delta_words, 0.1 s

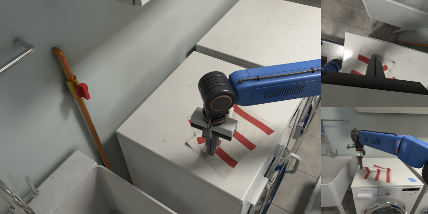R 82 856 586, -3 100 0, -87 -3 49, 2. Camera 939, -7 73 68, 99 10 0

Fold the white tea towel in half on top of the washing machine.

R right 8 down 30 near 13 ccw 7 tipright 1 open 1
